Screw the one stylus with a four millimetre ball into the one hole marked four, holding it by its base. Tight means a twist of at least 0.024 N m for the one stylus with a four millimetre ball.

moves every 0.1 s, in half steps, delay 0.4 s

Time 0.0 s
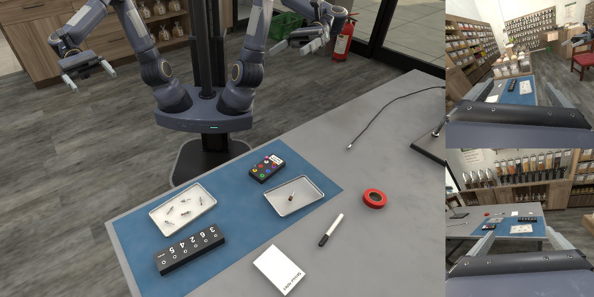C543 R400604442565522427425502434110e395567551 L542589447425513436442532575110e541567547

hold
R500494502 L500494502
R500482502e500482500 L500482502e500482500
R500466502e500464498 L500466502e500464500
R500454500e500456500 L500454500e500456500
R500446500e501460504 L500446500e500460502
R500452502e500460502 L500452502e500460502
R500458502e500458500 L500458502e500458500
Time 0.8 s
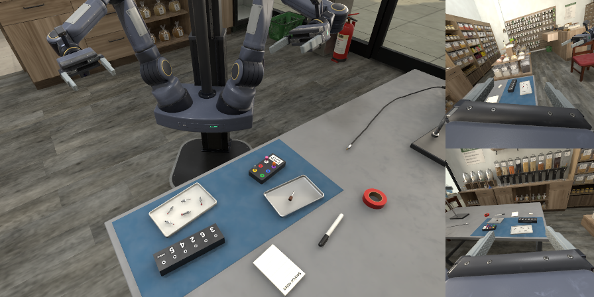C543 R400601442565522427425502434110e395566551 L542586447424513436442532575110e541566547

R500460500e500460500 L500460500e500458500
R500458500e500460500 L498458500e500460500
R500462502e500460500 L499462502e500460500
R500474502e499460496 L500474502e500460498
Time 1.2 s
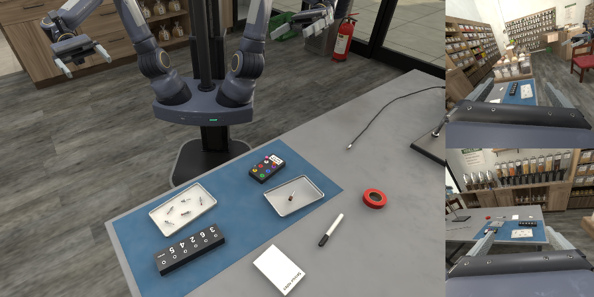C543 R400591442565522428425502433110e395556552 L542576447425513436442532575110e541556547

hold
R498498500
hold
hold
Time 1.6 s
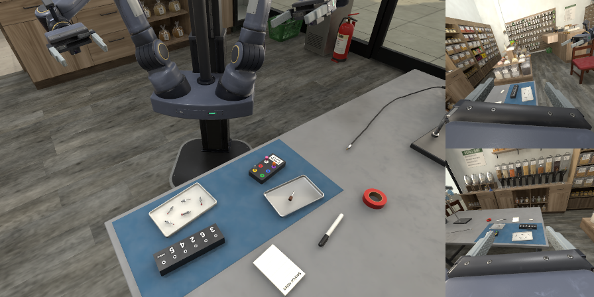C543 R400582442565522427425502434110e395547552 L541567447424513436442532575110e541547547

hold
L493506496
L484518486
L468536471502500500500
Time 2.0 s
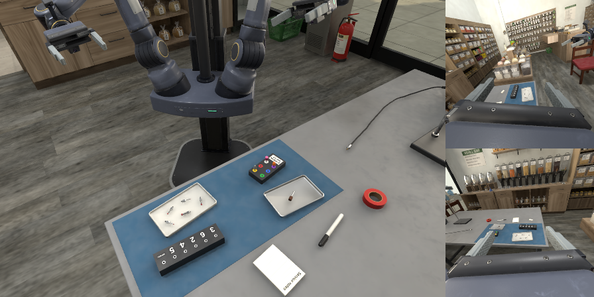C543 R399582442565522427425502434110e394544551 L542567447425513436442532575110e541544546

L452552459505500497500
L442566449511500495500
L436576442515498494500
L434578443518498491500
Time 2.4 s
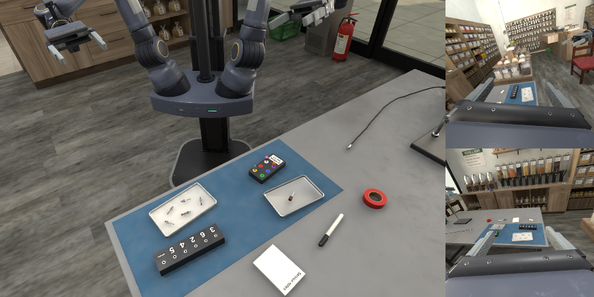C543 R400582442565522427425502434110e394544551 L539570444425513436442532575110e541544546

L434580443520498489500
L433582441522498488500
L434580443522496490500
L433582441522496490500
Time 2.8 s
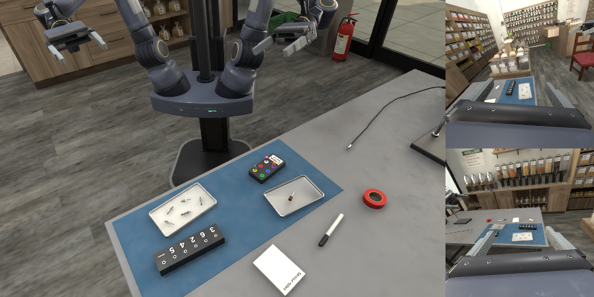C543 R400582442565522427425502434110e395544551 L526585432425521437443527577110e544544539

L434580443522496488500
L436578442520494489500
L433580441520494489500
L436580444520494489500
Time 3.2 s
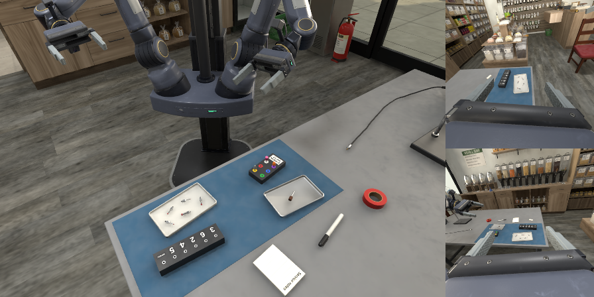C543 R400582442565522427425502434110e395544551 L511603419429537441443518580110e549544525

L434580443520494489500
L436580442520494489500
L436578442520494489500
L436578442516494490500
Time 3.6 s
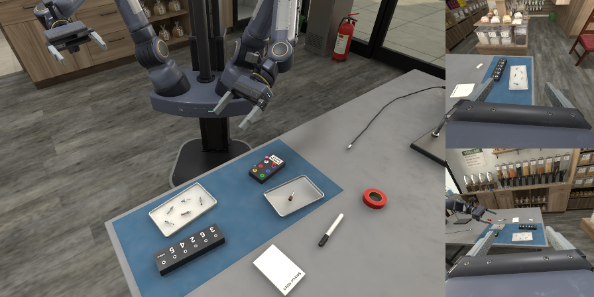C543 R399582442565522427425502434110e395544551 L497621406434552446442510581110e549547505

L436578442514494490500
L443570448511496493500
L452560457505498497500
L465544468
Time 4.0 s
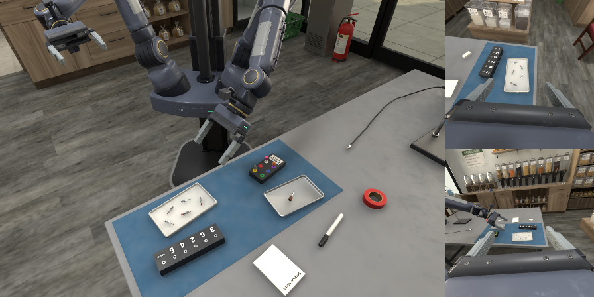C543 R399582442565522427425502434110e395544551 L482639393441565452439503580110e540553483

L478524479500498500500
R503498503 L492508492
L500502498
hold
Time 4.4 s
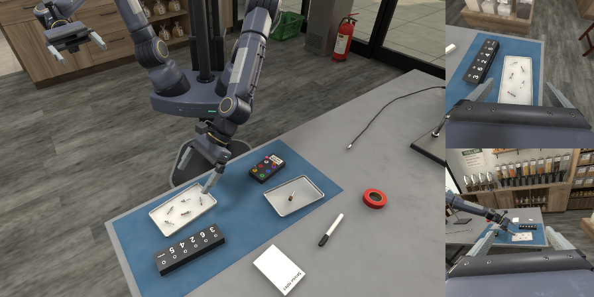C543 R399582442565522427425502434110e395544551 L470654382445571456438500578110e526563467

hold
L500498502
hold
L501496504
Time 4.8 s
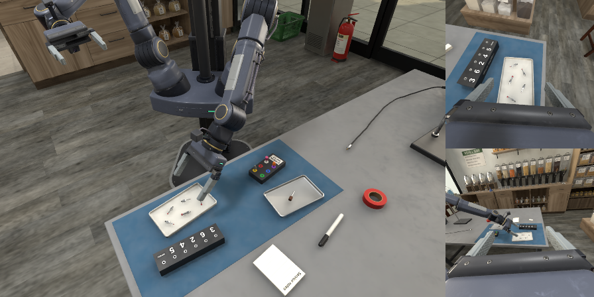C543 R400582442565522427425502434110e395544552 L468656380445571456437500578110e523566464

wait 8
L491504496500496500479
L479510489501488498460
L464516480507474494460
L453520477509460494460
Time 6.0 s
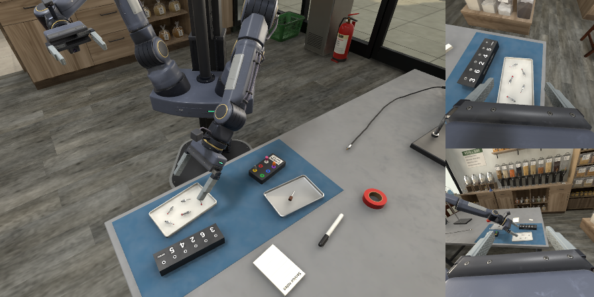C543 R400582442565522428425502434110e395544551 L468656381445571456437500578110e524566464

L448526476507452494460
L457530476505454495460
L471530485501470496460
L486526493500488498460
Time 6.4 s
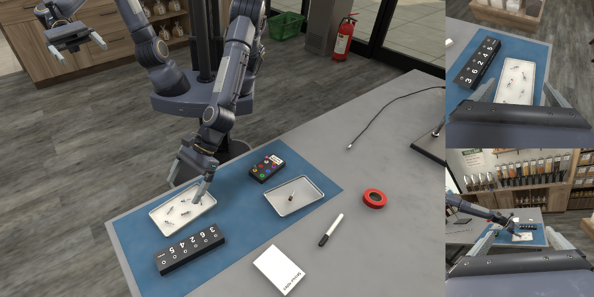C543 R400582442565522427425502434110e395544551 L462659377453574451427499568096e515567463

L500516498500496500470
hold
hold
hold
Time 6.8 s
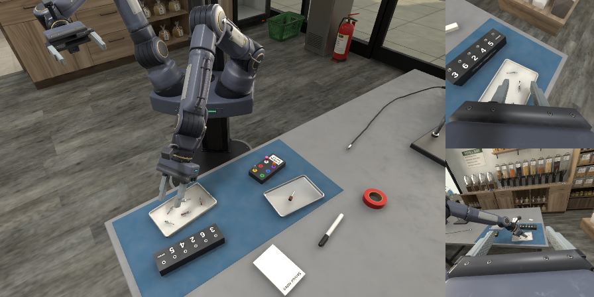C543 R399582442565522427425503434110e395544552 L454666373470577443412500547038e487572467

hold
hold
hold
hold
hold
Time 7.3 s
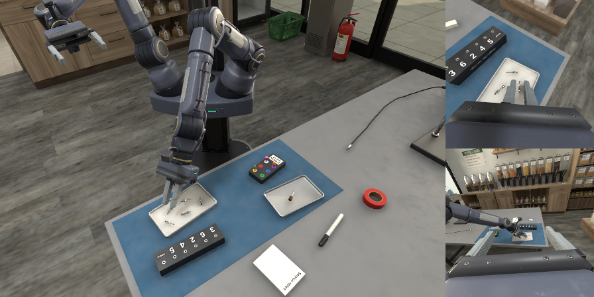C543 R399582442565522427425502434110e395544552 L454667373471577443411500546016e486574466

L500504502498498500500
L500510502
L502516501500498500500
L502518501500496500500
L500516502
L500512502
L502508501
L502506501
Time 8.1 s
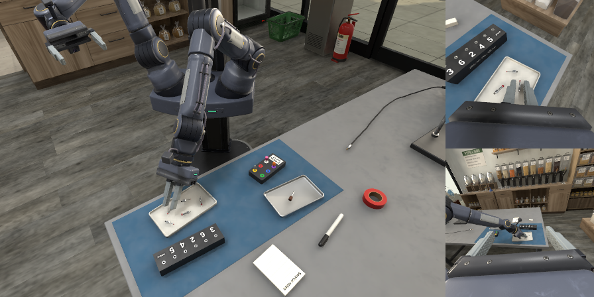C543 R399582442565522427425502434110e395544551 L454670373471576442410500545016e485575466

hold
hold
L502502501500500500494
hold
